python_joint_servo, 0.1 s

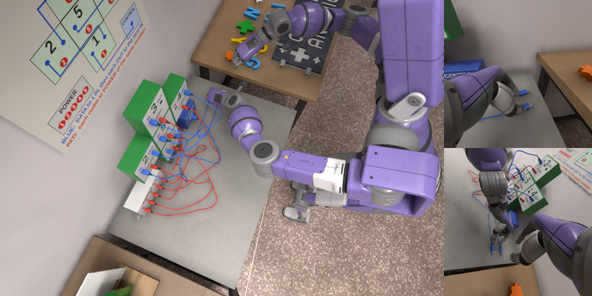R joints 70 57 -45 103 75 -51 -29, 566 -207 197, 32 -1 -95, 52 84 17, 13, tips 15 27 124, 15 66 125, 7 44 74, -10 40 66. L joints 91 4 -100 59 27 -33 110, 630 -130 53, 10 -53 -84, -99 -12 -4, 13, tips 15 -27 125, 15 -67 126, 7 -43 74, -10 -40 66. Torso joints 442. Base. Camera 376 478 1094, 13 -33 -93, -93 -36 -1
right.servo_j([1.226, 0.990, -0.786, 1.793, 1.305, -0.889, -0.505])
right.gripper.move(0.013)
right.move_thumb(0.015, 0.027, 0.124)
right.move_index(0.015, 0.066, 0.125)
right.move_middle(0.007, 0.044, 0.074)
right.move_ring(-0.010, 0.040, 0.066)
left.servo_j([1.594, 0.078, -1.747, 1.027, 0.467, -0.568, 1.922])
left.gripper.move(0.013)
left.move_thumb(0.015, -0.027, 0.125)
left.move_index(0.015, -0.067, 0.126)
left.move_middle(0.007, -0.043, 0.074)
left.move_ring(-0.010, -0.040, 0.066)
torso.move(0.442)
base.move(0.000, 0.000, 0.000)

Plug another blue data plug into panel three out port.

right.servo_j([1.226, 0.990, -0.786, 1.795, 1.303, -0.888, -0.505])
right.move_middle(0.007, 0.043, 0.074)
left.servo_j([1.586, 0.079, -1.740, 1.029, 0.437, -0.568, 1.936])
left.move_middle(0.007, -0.043, 0.075)
left.move_ring(-0.010, -0.041, 0.066)
